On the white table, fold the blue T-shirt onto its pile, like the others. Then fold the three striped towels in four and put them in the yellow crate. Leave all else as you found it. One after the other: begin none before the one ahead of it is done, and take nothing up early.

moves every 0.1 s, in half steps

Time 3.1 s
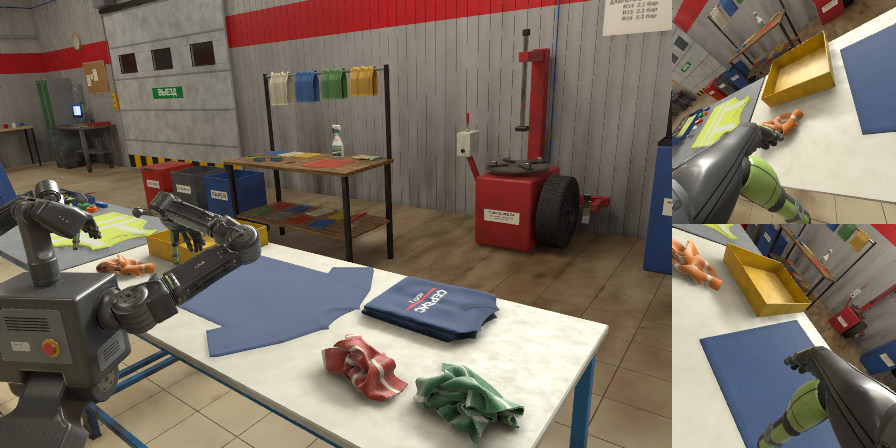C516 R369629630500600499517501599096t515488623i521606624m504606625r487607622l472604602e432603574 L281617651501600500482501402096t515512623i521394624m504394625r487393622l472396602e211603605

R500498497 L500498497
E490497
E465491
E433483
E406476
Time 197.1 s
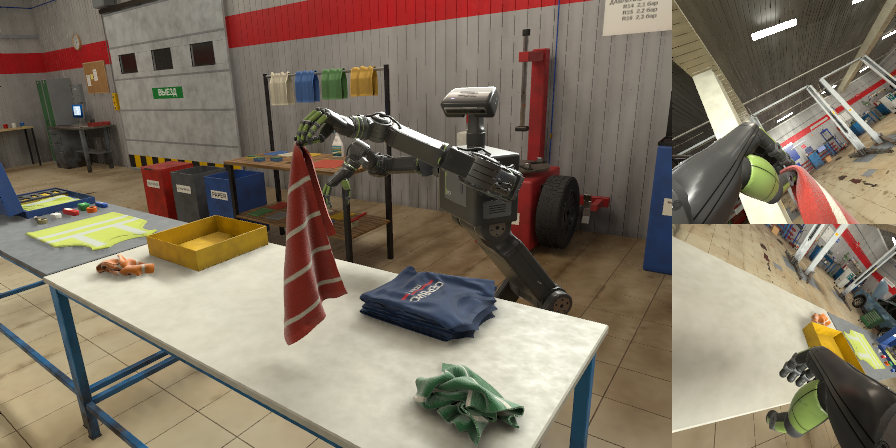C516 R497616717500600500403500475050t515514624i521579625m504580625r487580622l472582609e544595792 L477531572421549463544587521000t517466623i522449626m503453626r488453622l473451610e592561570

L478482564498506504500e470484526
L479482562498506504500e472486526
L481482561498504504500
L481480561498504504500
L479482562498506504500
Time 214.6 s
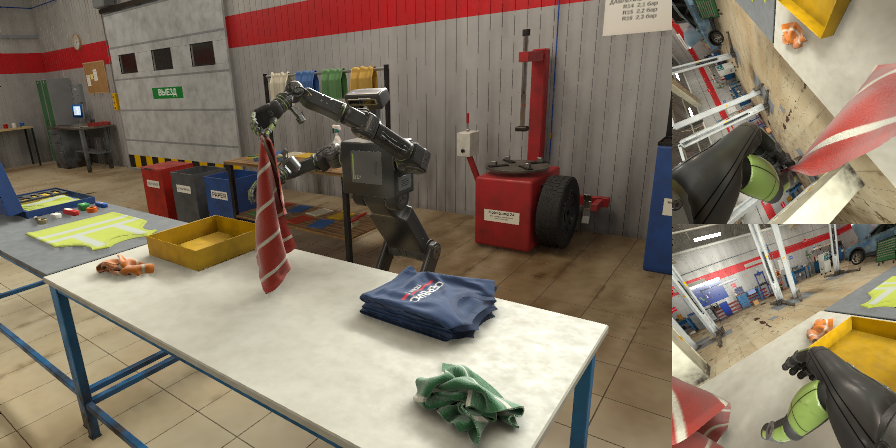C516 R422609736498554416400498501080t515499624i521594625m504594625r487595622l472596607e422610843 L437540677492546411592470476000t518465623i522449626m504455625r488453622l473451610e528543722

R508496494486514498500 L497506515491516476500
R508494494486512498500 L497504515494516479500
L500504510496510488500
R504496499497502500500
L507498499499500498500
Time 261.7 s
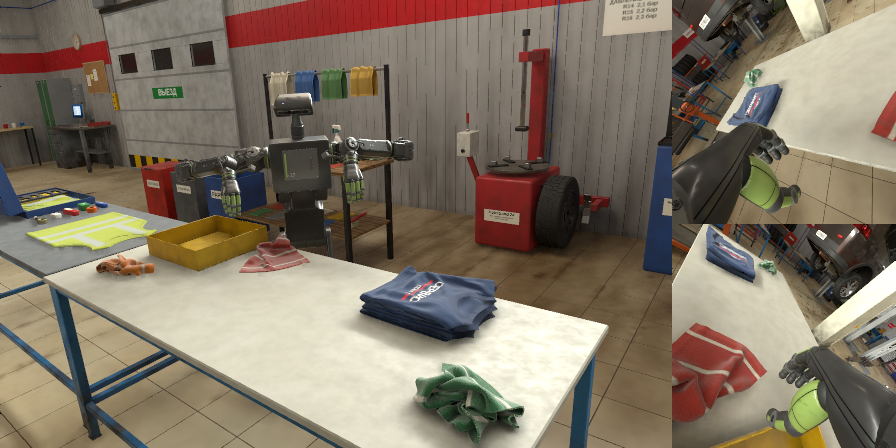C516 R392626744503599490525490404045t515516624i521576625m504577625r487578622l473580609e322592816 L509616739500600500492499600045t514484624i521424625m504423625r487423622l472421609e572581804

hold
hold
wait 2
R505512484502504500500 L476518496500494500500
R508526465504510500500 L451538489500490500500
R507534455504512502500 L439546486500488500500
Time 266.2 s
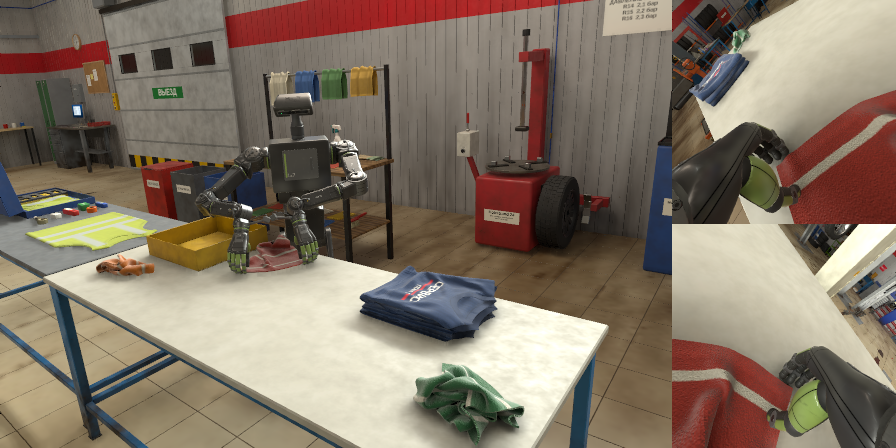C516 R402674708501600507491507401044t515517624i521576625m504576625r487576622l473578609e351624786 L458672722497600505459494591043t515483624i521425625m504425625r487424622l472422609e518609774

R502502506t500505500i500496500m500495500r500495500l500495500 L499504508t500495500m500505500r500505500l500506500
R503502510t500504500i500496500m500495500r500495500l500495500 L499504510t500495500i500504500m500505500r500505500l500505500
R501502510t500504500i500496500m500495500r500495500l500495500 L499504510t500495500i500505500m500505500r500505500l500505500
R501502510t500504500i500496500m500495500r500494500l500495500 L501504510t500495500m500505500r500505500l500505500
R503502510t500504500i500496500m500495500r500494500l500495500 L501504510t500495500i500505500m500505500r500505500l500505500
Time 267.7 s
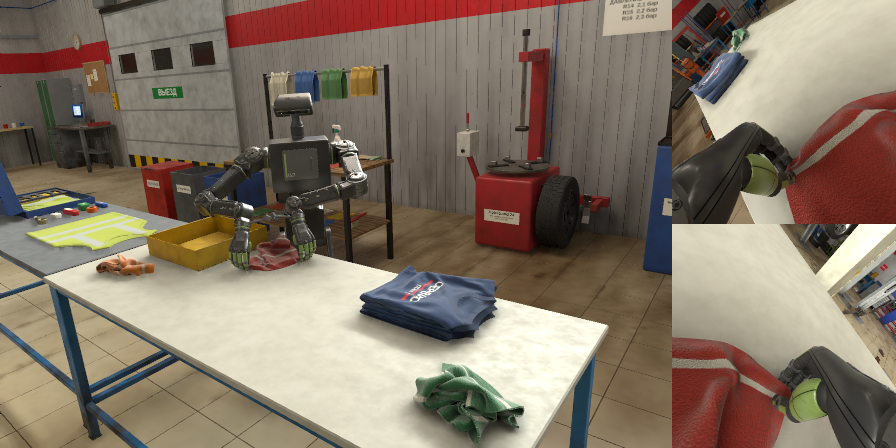C516 R403674712501600507491507401005t515536625i521560626m504553626r487548622l472553609e349624788 L456671725497600506459493591005t515464626i521443626m504446627r487449622l473448609e518609774

R500502506t500507500i500494500m500494499 Lt500500499i500507499m500503498
Rt500502499i500493499 Li500508499l500502500
Ri500492499m501497498 Li500507498
Ri500492499 Lt501489497i500505498m501505498
Ri500492499 Lt502475491i499511495m501508497
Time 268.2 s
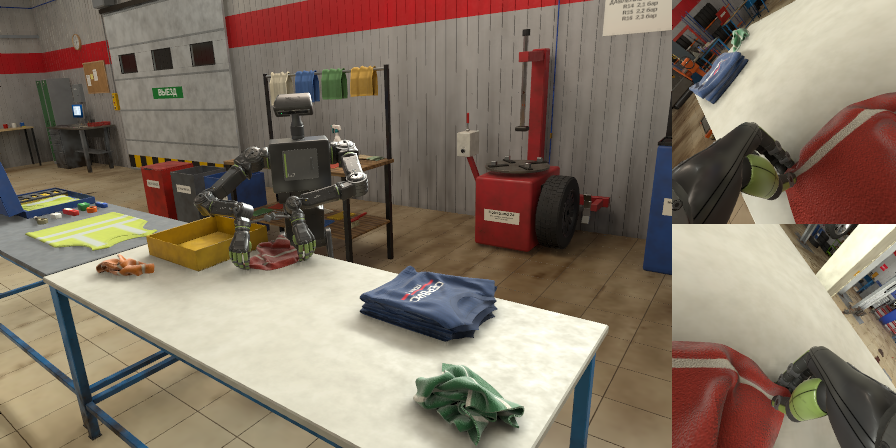C516 R403674713501600507491507401003t516534625i521555627m504551626r487547621l473549609e349624788 L456672726497600506459493591004t515466625i521448626m504448626r487453622l472451609e518609774

Rt500506499i499496499m500497499 Lt504463483i498518491m501511494
Rt501518494i499491496m500494497 Lt505461480i498520490m501512493
Rt503531488i498484493m501490495 L502504502m501512494
Rt505540479i498478489m501487493
Rt505539480
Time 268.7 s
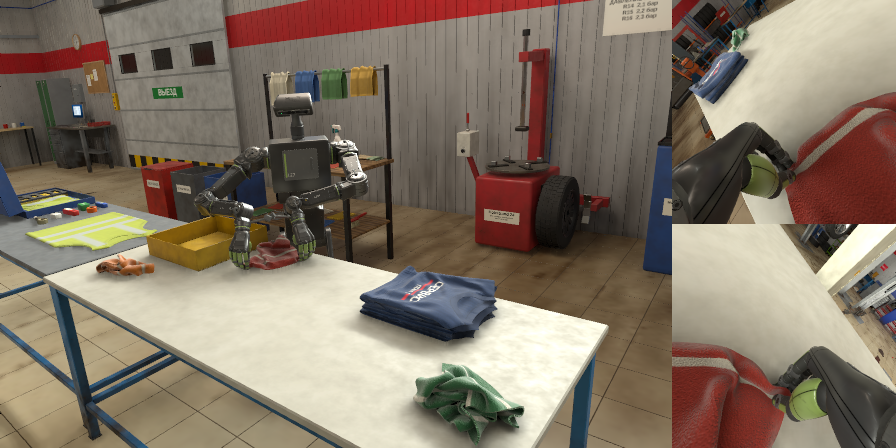C516 R403674713501600507491507401000t516537625i521553626m506551626r487547621l473549609e349624788 L456672726497600506459493591001t515464625i520448626m506448626r487453622l472451609e518610774

hold
Rm496487493
R502492504498498500500 L504494500498500498500
R503476508494494500500e488486503 L506478498496502498500
R503464510494492500500 L506466496496504498500
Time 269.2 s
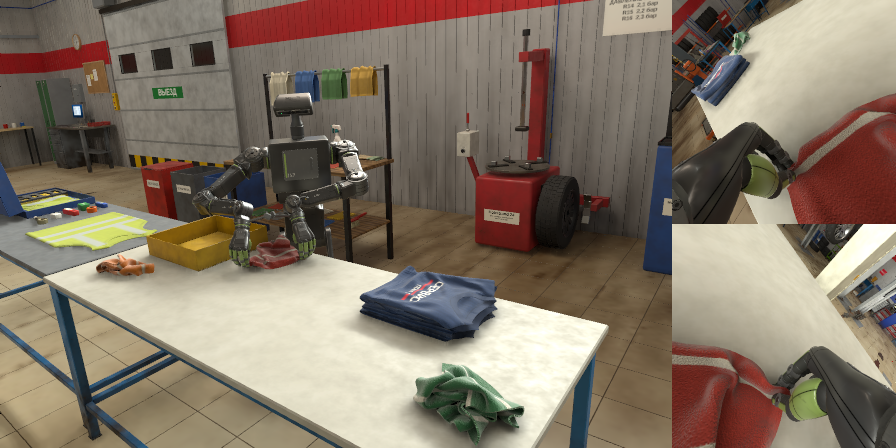C516 R403671713500600505494505400000t517537625i521553626m508551627r487547621l473549609e348623789 L456669725498600505460495592001t515463624i520448626m506448626r487453622l472451609e519609774

R505458512494492500500 L506462496494502496500
R505460512494492500500 L506462496494502496500
R505460510494492500500 L506460494494504498500
R504452506492494501500 L512454493492506499500
R510440501490494501500 L518444495492508497500e522466496
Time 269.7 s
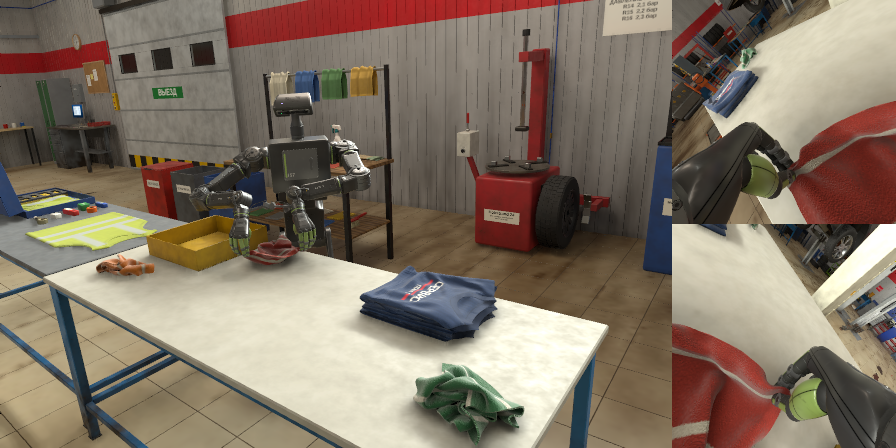C516 R404659715500600498501498400000t517537625i521553626m508551627r487547621l473549609e344619790 L458658723501600498464502593001t516463624i520447626m506448626r487453622l472451609e521603773

R512434501490496501500 L520436495490508497500e524458496
R512436501490496499500 L522436495490510497500
R512434499488496499500 L520436495490510497500
R512434499488496501500 L520436493490510497500
R512434501490494501500 L522434493490510499500
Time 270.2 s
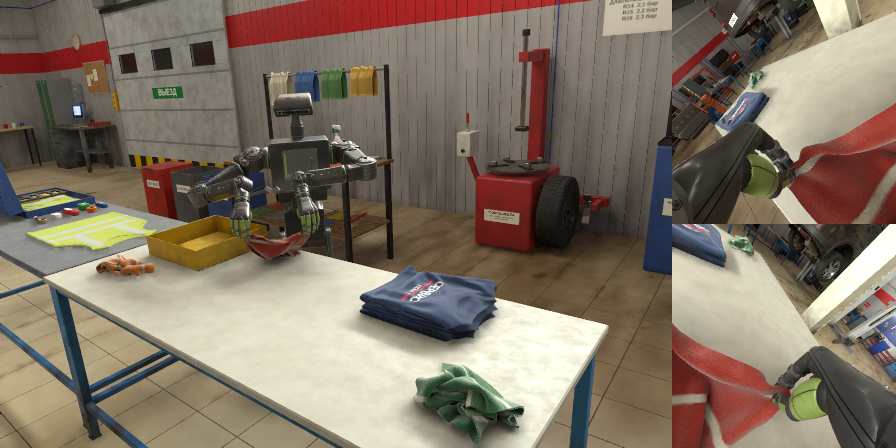C516 R406642714500599488505488401000t517537625i521553626m508551627r487547621l473549609e343614788 L464640720503599488473512596000t516463624i520447626m506448626r487453622l472451609e529593773

R512436501490494499500e497478490 L522434495490510499500t504463481
R512434501488496499500e497476490 L522434495490510497500e526462506
R512436501488496501500 L520436495490510497500e524462506
R508454501 L514456497492506499500m499513493
R504480502498498500500 L508482499
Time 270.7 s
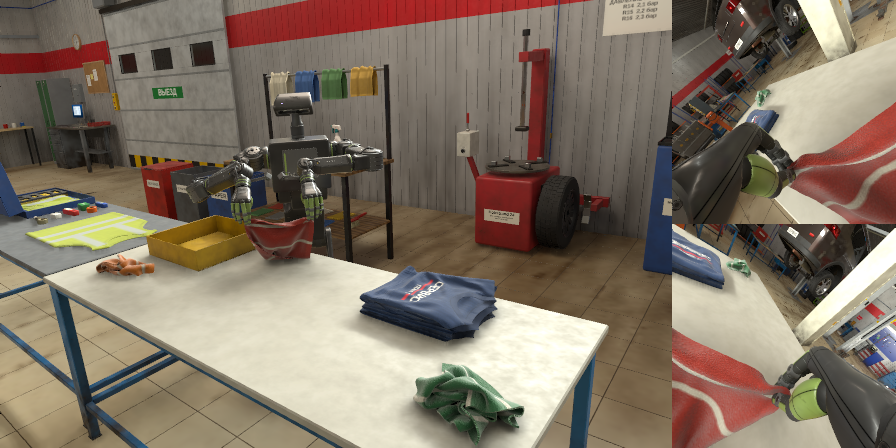C516 R409627713501598479508479403000t517538625i521553626m508551627r487547621l473549609e343609785 L468626718504598479481521596000t516462624i520447626m507448626r487453622l472451609e536585775

hold
hold
hold
hold
hold
R504498504 L502498504
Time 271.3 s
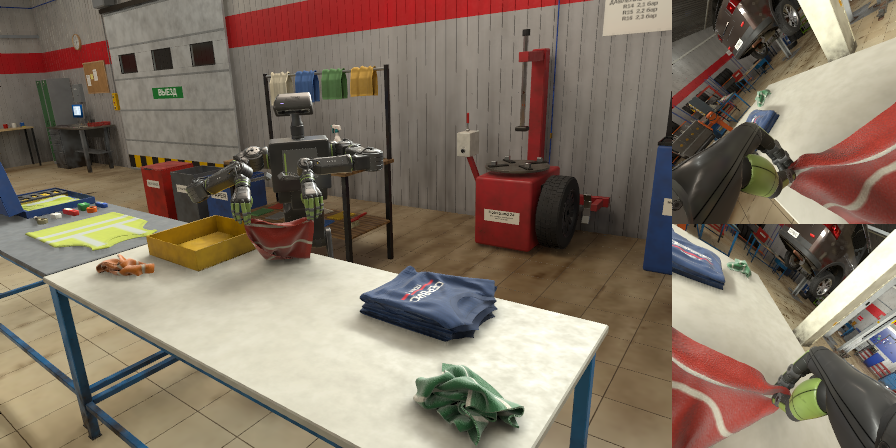C516 R409627713501598479509479403000t517538625i521553626m508551627r487547621l473549609e343609785 L468626718504598479481521596000t516462624i520447626m507448626r487453622l472451609e536585775

hold
hold
hold
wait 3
R502474504492500499500 L502476506494500498500
R503452508484500499500 L505452508486500497500
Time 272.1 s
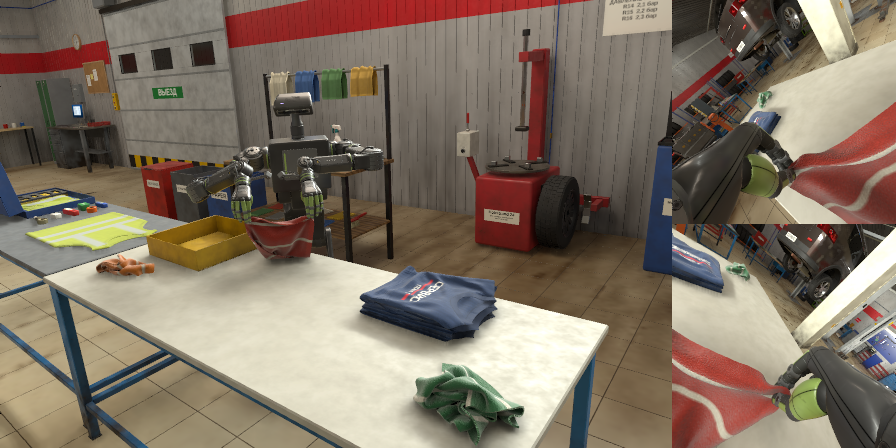C516 R409624713502597476509476403000t517538625i521553626m508552627r487547621l473549609e343608785 L468623719505597477481524595000t516462624i520447626m507448626r487453622l472451609e536584775

R503442510482500499500 L507442510484500497500
R503442510484500499500 L507442510484500497500
R503444508484500499500 L507444508484500497500e502470504
R505444508484500497500 L506444506484500497500e506468506
R505444508484500497500 L507446508484500497500
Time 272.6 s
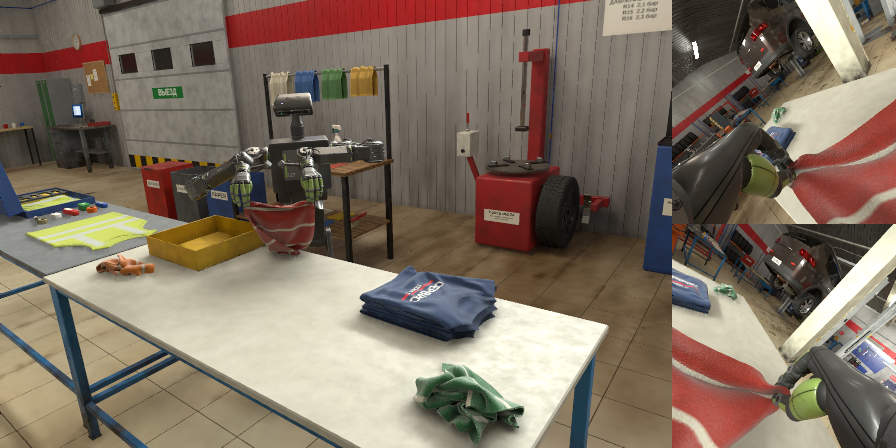C516 R410609714504592461508461408000t517538625i521553626m509552627r487547621l473549609e342605785 L470608720508592462482539590000t516462624i520446626m507447627r487453622l472451609e537576776

R503444508484500499500 L505444508484500497500
R503444508484500499500 L505444508484500497500
R505444508484500499500 L507444508484500497500
R507444508484500499500 L507444508484500497500e505472508
R506444506484500499500 L506444506486500497500e503470508
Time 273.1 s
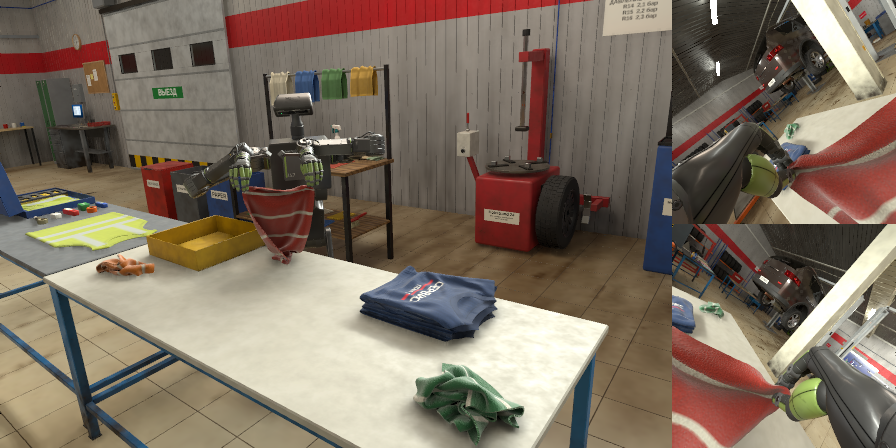C516 R410594715504585447507447415000t517538625i521553626m509552627r487547621l473549609e342602784 L471593721510585448483553583000t516462624i520446626m507447627r487453622l472451609e538570778

R506442506486500499500 L508444503486500497500e503472508
R506442506486500499500 L508442503486500497500
R506444506486500499500 L506442504486500497500
R508442505486500499500 L506444504488500497500
R508442503486500499500 L506444506486500499500
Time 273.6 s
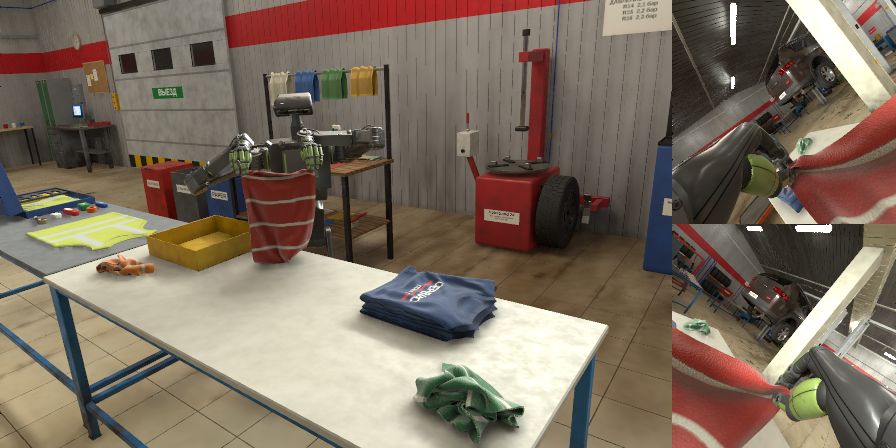C516 R412578715505577437507437423000t517538624i521553626m509552627r487547621l473549609e344598781 L472577721513578438485563576000t516462624i520446626m507447627r487453622l472451609e539563780

R506442504486500499500e507476489 L508444505486500499500
R506442506486500499500 L508442503486500497500e503474512
R506444506486500499500 L506442504486500497500e503472512
R506442506486500499500 L506442506486500497500e503476512
R506446506486500499500 L508446503488500497500e503480510
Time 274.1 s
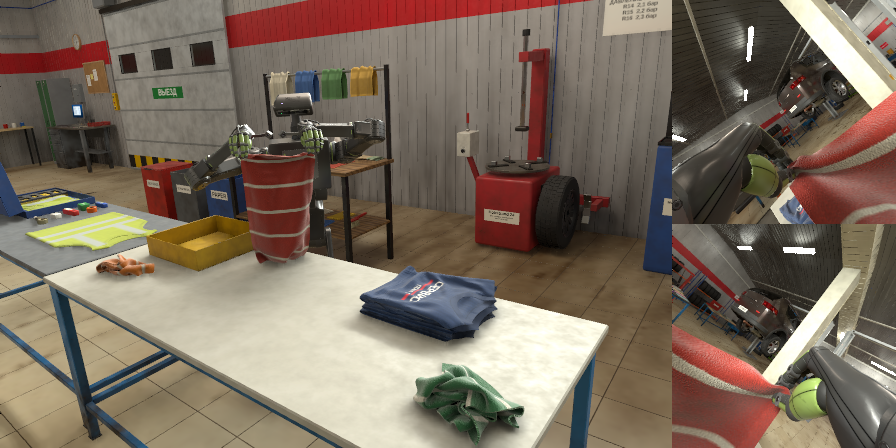C516 R413562716506568427506427432000t517538624i521553626m509552627r487547621l473549609e346592778 L474561721514568429487573567000t516462624i520446626m507447627r487453622l472451609e540556783

R504468504 L506468504492500499500
R502488502
hold
hold
hold
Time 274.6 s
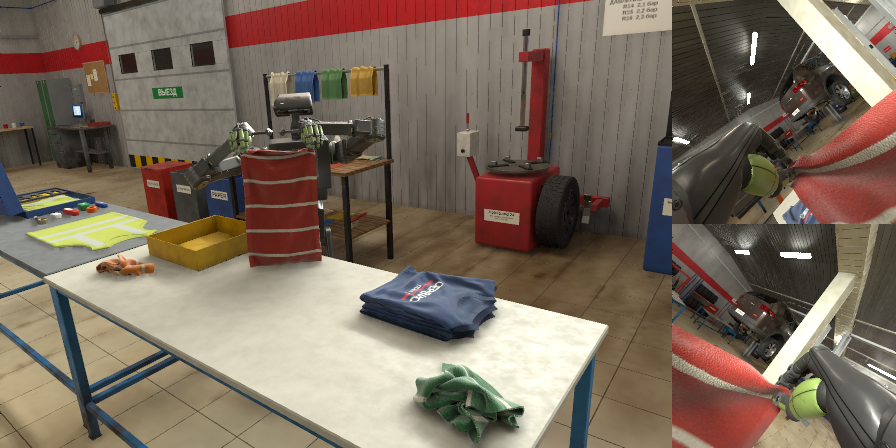C516 R413560715506567426506426433000t517538624i521553626m509552627r487547621l473549609e347591777 L474559721515567427487575565000t516461624i520446626m507447627r487453622l472451609e540555784

hold
hold
hold
hold
hold
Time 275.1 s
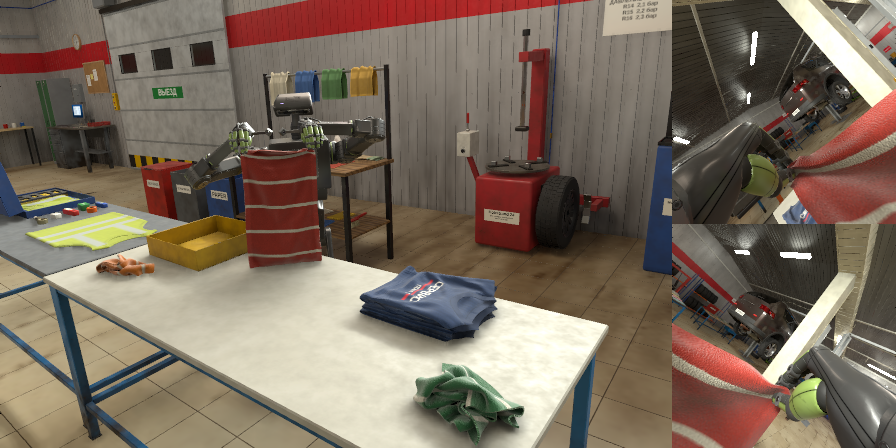C516 R413560715506567426506426433000t517538624i521553626m509552627r487547621l473549609e347591777 L474559721515567427487574565000t516461624i520446626m507447627r487453622l472451609e540555784

hold
hold
hold
hold
hold
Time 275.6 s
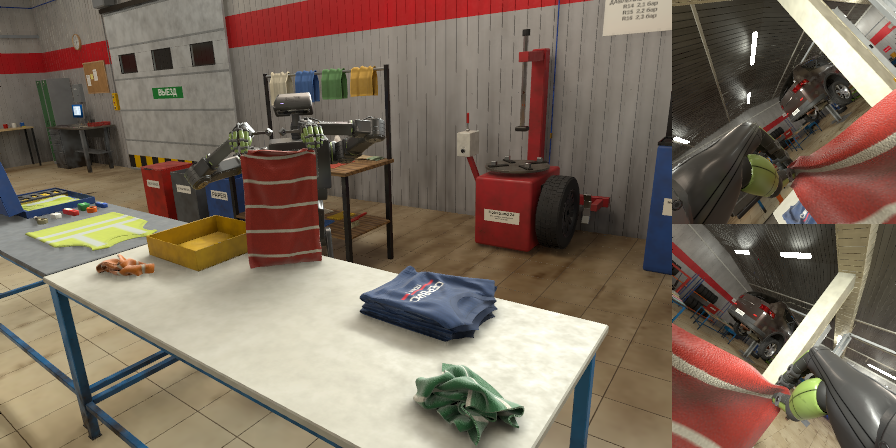C516 R413560715506567426506426433000t517538624i521553626m509552627r487547621l473549609e347591777 L474559721515567427487574565000t516461624i520446626m507447627r487453622l472451609e540555784

hold
hold
hold
hold
hold
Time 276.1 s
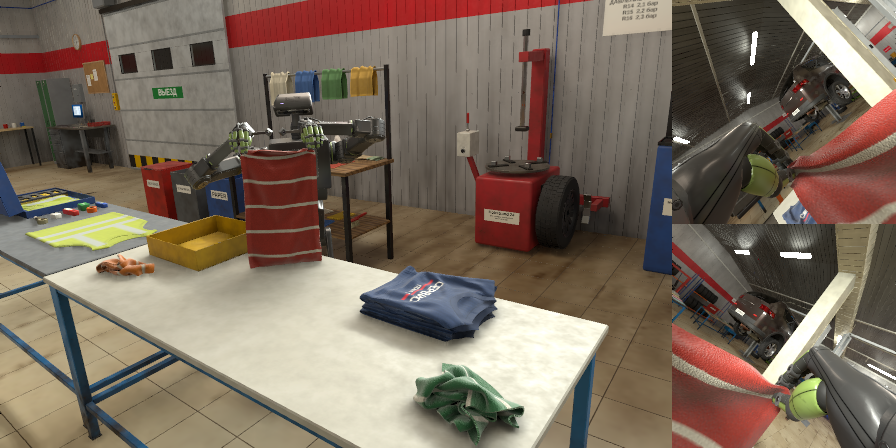C516 R413560715506567426506426433000t517538624i521553626m509552627r487547621l473549609e347591777 L474559721515567427487574565000t516461624i520446626m507447627r487453622l472451609e540555784

hold
hold
hold
hold
hold
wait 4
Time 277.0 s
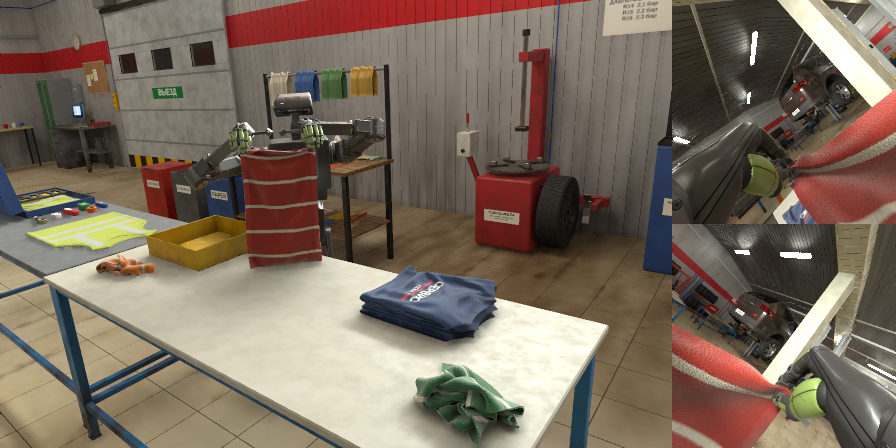C516 R413560715506567426506426433000t517538624i521553626m509552627r487547621l473549609e347591777 L474559721515567427487574565000t516461624i520446626m507447627r487453622l472451609e540555784

R515486517 L513488515
R526476532 L526476530
R531472540 L533472538
R531472540 L533472538500502500500
R529474536500502500500 L531472536
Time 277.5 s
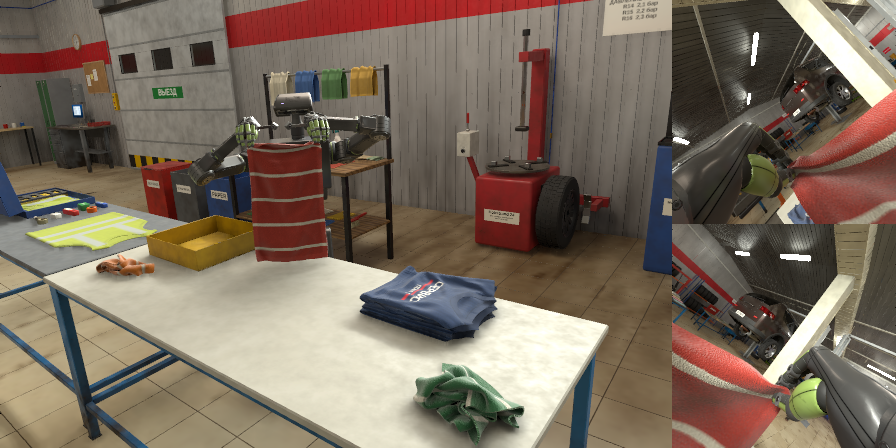C516 R419554723506567426506426433000t517538624i521553626m509552627r487547621l473549609e352586773 L481553729514567427488575566000t516461624i520446626m507447627r487453622l472451609e546553788

R529474536 L530474534
R527474536 L528474534e526488526
R527474536 L528474534
R529472538 L529474536
R529472536e528454492 L530474534
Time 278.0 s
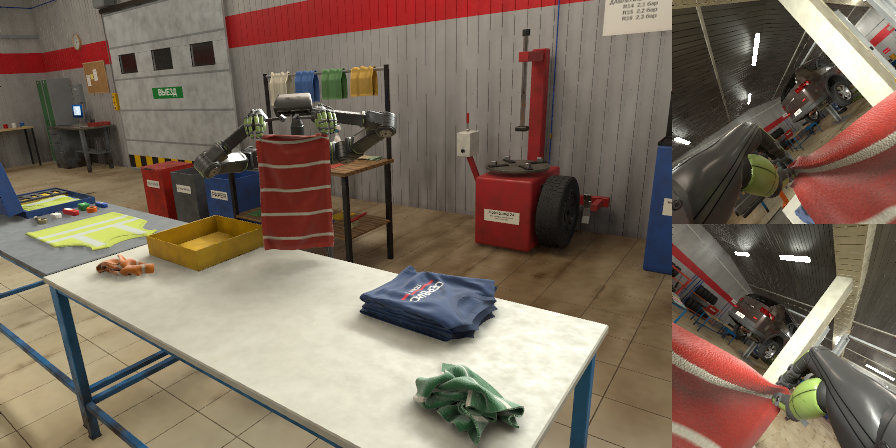C516 R427548733506567426505426433000t517538624i521553626m509552627r487547621l473549609e362578767 L488547738514567427488575566000t516461624i520446626m507447627r487453622l472451609e553550795

R526474534500502500500e516444501 L528474534
R522476535e512446505 L526474532
R514484523e508468503 L515484521
hold
hold
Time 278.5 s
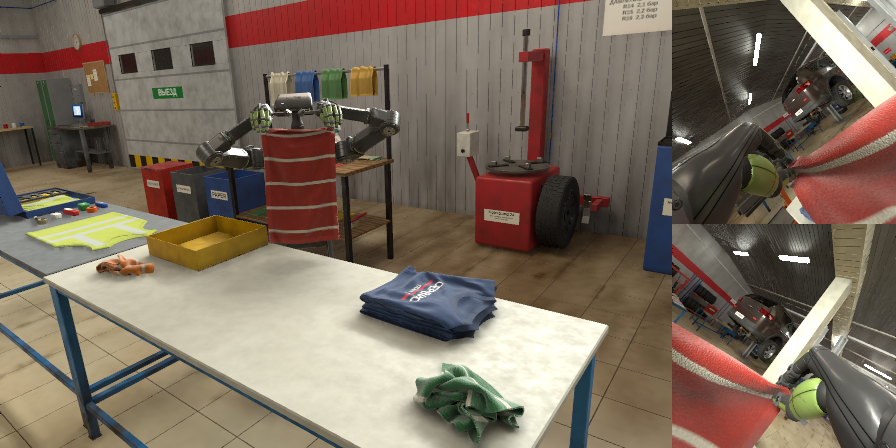C516 R431544738505567426505426433000t517538624i521553626m509552627r487547621l473549609e365567768 L493543743514567427488574566000t516461624i520446626m507447627r487453622l472451609e558549799

hold
L500498502500502500500
R500498504498500500500
hold
R500498504 B501501499
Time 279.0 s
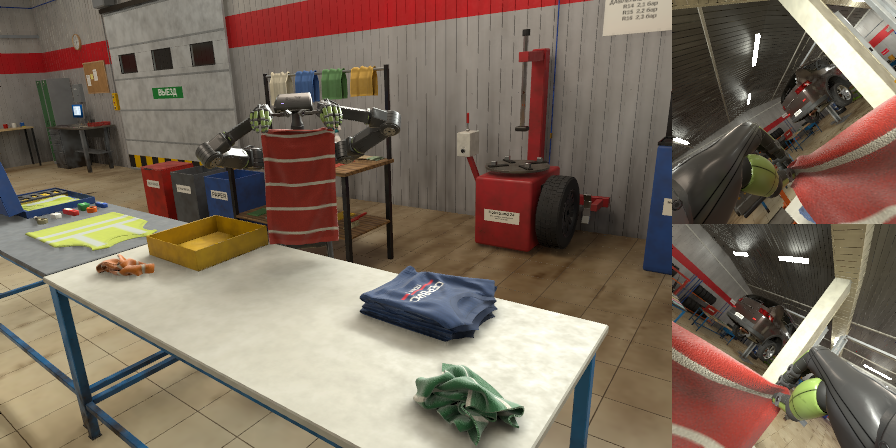C516 R431544738505567426505425434000t517538624i521553626m509552627r487547621l473549609e365567768 L493543743513567427488574566000t516462624i520446626m507447627r487453622l472451609e558550799

L498498502 B509503495
B522506489
B535510482
B541512479
B541512479
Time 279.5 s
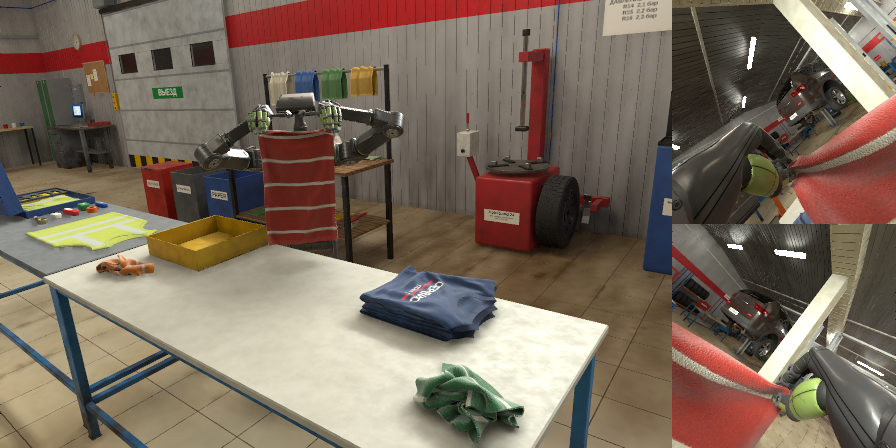C516 R431544724501567426501426433000t517538624i521553626m509552627r487547621l473549609e366568760 L493543725509567426492574567000t516461624i520446626m507447627r487453622l472451609e560550781

B534510482
B522506488
hold
hold
hold
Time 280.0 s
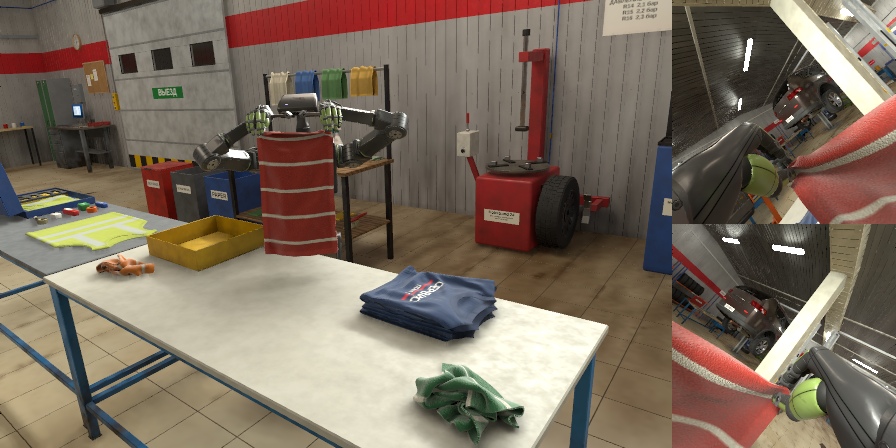C516 R430543719499566425499425434000t517538624i521553626m509552627r487547621l473549609e366567753 L492542718507566426494575566000t516461624i520446626m507447627r487453622l472451609e561549768

hold
hold
hold
hold
hold
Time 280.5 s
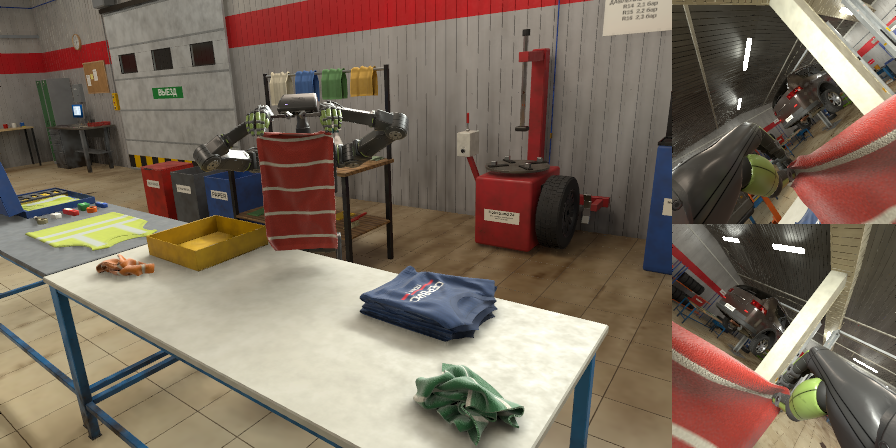C516 R430544717499567426499426433000t517538624i521553626m509552627r487547621l473549609e366567753 L492543716507567426494574567000t516461624i520446626m507447627r487453622l472451609e561550768

hold
hold
hold
hold
hold
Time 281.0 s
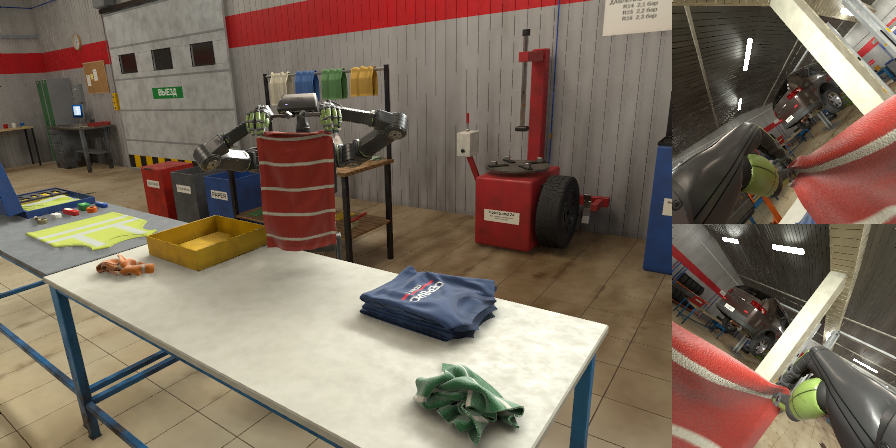C516 R430544718499567426499425433000t517538624i521553626m509552627r487547621l473549609e366567753 L492543717507567426494574567000t516461624i520446626m507447627r487453622l472451609e561550768

hold
hold
hold
hold
hold
